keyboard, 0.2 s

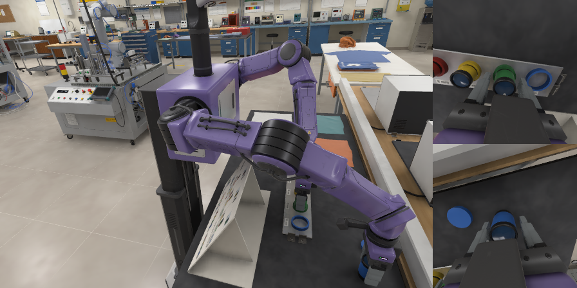R 370 664 427, 0 100 0, -32 0 -95, 63. L 262 659 697, 0 100 0, -32 0 -95, 61. Base. Camera 1502, -4 50 87, 100 7 0

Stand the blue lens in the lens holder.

R> w1 x3
